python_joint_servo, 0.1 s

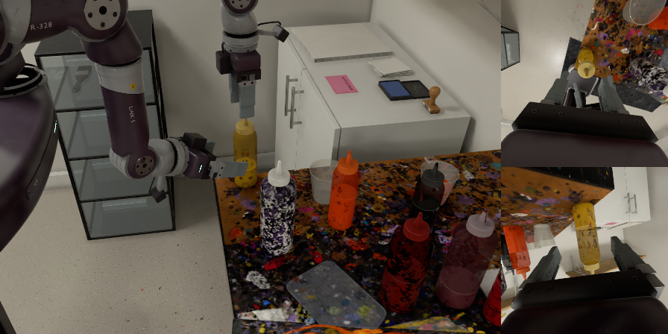R joints -35 36 47 98 1 -65 -1, 460 83 100, 74 50 -45, -56 83 -1, 94. L joints -8 38 2 93 0 47 -162, 504 127 199, 0 0 -100, 17 -99 0, 56. Torso joints 794. Camera 390 -728 683, 12 79 -60, 99 -15 0
right.servo_j([-0.605, 0.626, 0.827, 1.712, 0.015, -1.130, -0.013])
right.gripper.move(0.094)
left.servo_j([-0.141, 0.660, 0.043, 1.621, 0.000, 0.817, -2.834])
left.gripper.move(0.056)
torso.move(0.794)

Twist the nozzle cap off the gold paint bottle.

right.servo_j([-0.614, 0.655, 0.835, 1.682, 0.016, -1.167, -0.015])
left.servo_j([-0.142, 0.668, 0.049, 1.616, 0.001, 0.800, -2.912])
